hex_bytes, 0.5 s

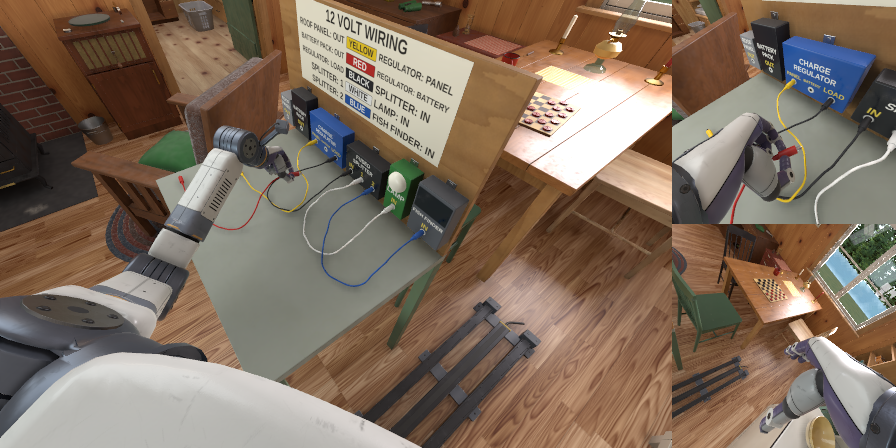R 601 60 69, 0 100 0, 41 0 91, 96, tips 15 -12 123, 21 106 124, 4 106 125, -13 107 122, -28 104 102. L -122 529 612, 48 88 -4, 14 -12 -98, 1, tips 18 -35 105, 19 -56 108, 7 -45 63, -10 -43 55, -22 -42 51. Base. Head 24 50. Camera 620, 0 77 64, 100 0 0

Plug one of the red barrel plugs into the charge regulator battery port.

8008008008008008000008008008008008008008008008008008008008008008009FD3CC8AD9BF85B3BAFFF800800800800800800800800800800800800800800800800800800800800
